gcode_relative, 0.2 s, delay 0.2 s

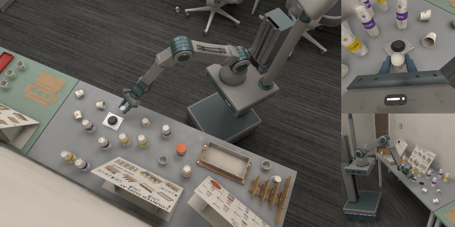R 741 -152 76, 77 6 -63, 7 -100 -1, 38. Base. Camera 744 577 1443, -16 -37 -91, -88 48 -4

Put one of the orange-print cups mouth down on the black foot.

G91 G1 X15.1 Y0.9 Z-1.2 A0.0 B0.0 C0.0 S38.0
